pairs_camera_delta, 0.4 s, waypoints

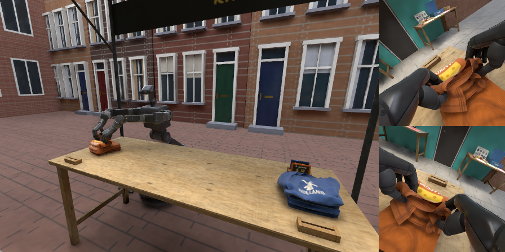R -782 112 1517, 22 97 6, -52 17 -83, 7, tips 17 39 123, 22 61 126, 4 60 126, -13 52 122, -27 55 109. L -690 128 1446, -20 90 39, 71 -13 69, 6, tips 17 -39 123, 21 -60 126, 4 -60 125, -13 -58 120, -27 -56 109. Base. Camera 545, 0 -98 -22

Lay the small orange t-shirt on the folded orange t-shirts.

R: position x=+6 y=+3 z=+8 rotation rx=-1.0 ry=-0.1 rz=+0.8 grip=-7 thumb thumb_x=+1 thumb_y=+19 thumb_z=-8 index index_x=-2 index_y=-14 index_z=-5 middle middle_x=+1 middle_y=-8 middle_z=-4 ring ring_x=+0 ring_y=+0 ring_z=+0 little little_x=+0 little_y=+0 little_z=+0 | L: position x=+6 y=+2 z=+7 rotation rx=-1.0 ry=-0.2 rz=+0.7 grip=-6 thumb thumb_x=+0 thumb_y=-17 thumb_z=-7 index index_x=-1 index_y=+14 index_z=-5 middle middle_x=+0 middle_y=+5 middle_z=-2 ring ring_x=+0 ring_y=+0 ring_z=+0 little little_x=+0 little_y=+0 little_z=+0 | base forward=+0 left=+0 turn_left=+0.0
